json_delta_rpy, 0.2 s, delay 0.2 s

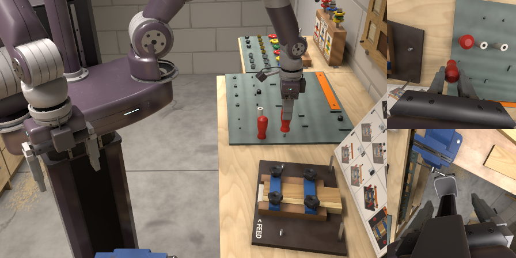R 320 -138 1162, 0 0 -100, 0 -100 0, 94. L 196 566 982, 0 1 -100, -76 65 1, 31. Base. Camera 957 -245 1630, -72 44 -54, 55 84 -4

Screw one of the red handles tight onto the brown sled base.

{"right": {"position": {"x": 0.3, "y": 0.0, "z": -0.1}}, "left": {"position": {"x": 34.9, "y": -34.1, "z": 9.0}, "rotation": {"roll": 0.0, "pitch": -0.2, "yaw": 15.3}, "grip": 0.23}}
